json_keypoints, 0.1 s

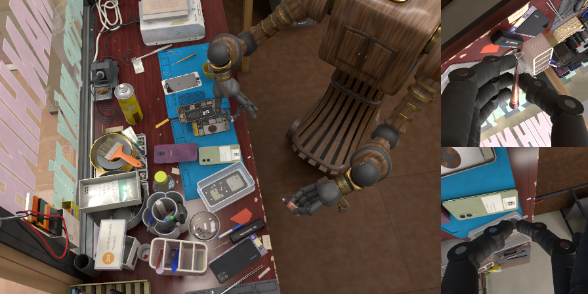R 549 -265 123, 30 45 -84, -67 73 15, 1, tips 0 -10 144, 23 89 140, 0 9 146, -23 79 145. L 697 103 119, 71 -48 -51, 70 42 58, 2, tips 0 12 144, 23 -7 146, 0 -8 146, -23 -9 147. Camera 1149 169 1317, -36 -29 -89, -60 80 -2
{"right": {"points": [512.9, -319.1, 223.6, 555.7, -272.8, 121.0, 541.4, -257.3, 124.2], "thumb": [0.0, -10.2, 144.4], "index": [23.0, 88.6, 140.3], "middle": [0.0, 8.8, 145.9], "ring": [-23.0, 78.8, 144.8]}, "left": {"points": [612.1, 160.4, 180.7, 705.1, 107.4, 125.4, 689.6, 98.1, 112.7], "thumb": [0.0, 12.2, 144.5], "index": [23.0, -6.5, 145.9], "middle": [0.0, -7.6, 146.3], "ring": [-23.0, -9.3, 147.0]}}

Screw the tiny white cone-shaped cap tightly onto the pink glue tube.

{"right": {"points": [551.2, -289.9, 231.5, 593.9, -228.4, 137.2, 578.4, -216.2, 140.2], "thumb": [0.0, -2.9, 141.5], "index": [23.0, 89.1, 140.2], "middle": [0.0, -2.8, 141.0], "ring": [-23.0, 78.4, 145.0]}, "left": {"points": [612.7, 162.0, 180.4, 704.9, 108.4, 124.5, 690.9, 100.0, 113.1], "thumb": [0.0, 4.4, 141.5], "index": [23.0, -2.8, 144.2], "middle": [0.0, -2.4, 144.0], "ring": [-23.0, -4.2, 145.1]}}
